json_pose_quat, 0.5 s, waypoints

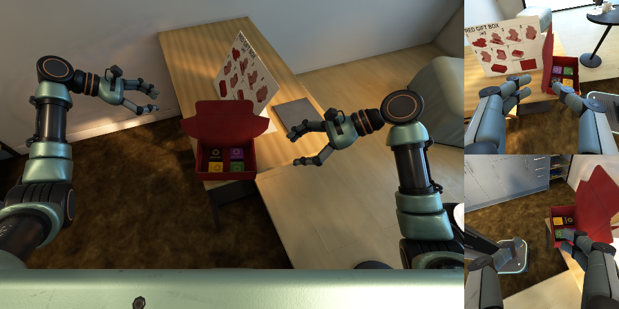R 448 -173 1130, 0 77 -64, 100 0 0, 62, tips 0 -40 146, 12 39 147, -12 39 147. L 624 247 1138, 25 -78 -57, -97 -20 -15, 33, tips 0 26 145, 12 -24 147, -12 -25 147. Base. Head 0 57. Camera 124 0 1606, 54 0 -84, 0 -100 0
{"right": {"position": [0.448, -0.173, 1.130], "rotation": [0.299, -0.640, -0.641, -0.300], "gripper": 0.062, "thumb": [0.000, -0.040, 0.146], "index": [0.012, 0.039, 0.147], "middle": [-0.012, 0.039, 0.147]}, "left": {"position": [0.624, 0.247, 1.138], "rotation": [0.237, 0.665, -0.587, 0.396], "gripper": 0.033, "thumb": [0.000, 0.026, 0.145], "index": [0.012, -0.024, 0.147], "middle": [-0.012, -0.025, 0.147]}, "base": [0.000, 0.000, 0.000], "head": [0.000, 0.999]}

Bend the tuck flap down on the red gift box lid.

{"right": {"position": [0.448, -0.173, 1.055], "thumb": [0.000, -0.040, 0.145]}, "left": {"position": [0.624, 0.248, 1.063], "gripper": 0.034, "index": [0.012, -0.025, 0.147], "middle": [-0.012, -0.024, 0.147]}, "head": [-0.001, 0.999]}
